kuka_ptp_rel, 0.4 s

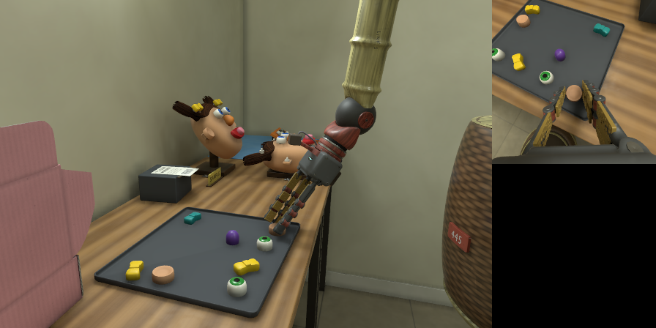R joints 35 11 73 89 127 30 9, 486 -184 34, 56 9 -82, 17 -98 1, 37. Torso joints 385. Camera 533 557 360, 3 -97 -26, -100 -4 0

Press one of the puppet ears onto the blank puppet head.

PTP_REL {A1 -0.02, A2 0.03, A3 -0.07, A4 -0.01, A5 -0.05, A6 -0.04, A7 0.09}
GRIP(26.1)
